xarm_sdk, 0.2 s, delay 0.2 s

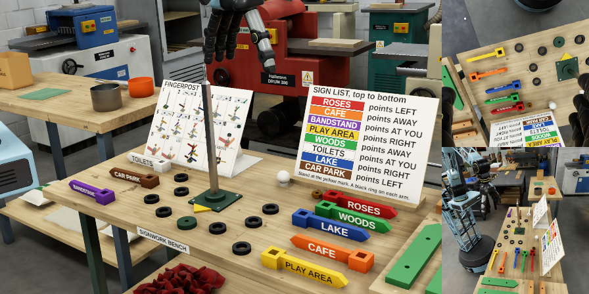R 632 -185 490, 0 0 -100, 0 100 0, 152, tips 0 -92 176, 30 90 178, 0 90 178, -30 90 178. Base. Camera -23 -1097 711, 50 79 -36, 83 -56 -7
arm.set_servo_cartesian([631.8, -185.2, 489.8, 180.0, 0.1, 180.0])
arm.set_gripper_position(850)
arm.move_thumb(0.0, -92.4, 176.0)
arm.move_index(30.3, 90.2, 178.2)
arm.move_middle(0.0, 90.2, 178.2)
arm.move_ring(-30.3, 90.2, 178.2)
base.move(0.0, 0.0, 0.0)

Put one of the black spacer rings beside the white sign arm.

arm.set_servo_cartesian([632.3, -184.8, 489.5, 180.0, 0.0, 180.0])
arm.move_thumb(0.0, -92.3, 176.1)
arm.move_index(30.3, 90.1, 178.2)
arm.move_middle(0.0, 90.1, 178.2)
arm.move_ring(-30.3, 90.1, 178.2)
base.move(86.9, -1.4, -1.9)
